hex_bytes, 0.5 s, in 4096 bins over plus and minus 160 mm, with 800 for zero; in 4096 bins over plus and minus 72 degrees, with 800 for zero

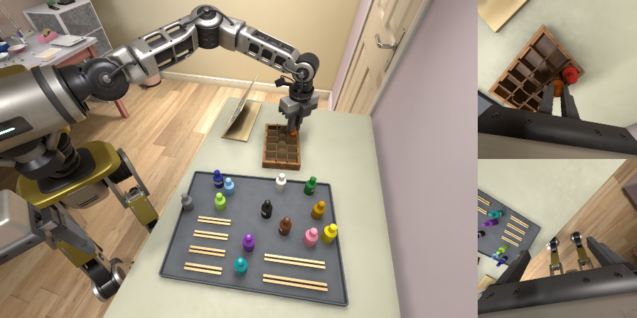R -268 293 69, 0 100 0, -79 0 -62, 110. L 167 491 562, 0 100 1, 91 -1 42, 15. Base. Camera 560, -3 75 66, 100 4 0

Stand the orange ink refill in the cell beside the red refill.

8008008008008008000007FA8007FA80E7FF801BB3800800800
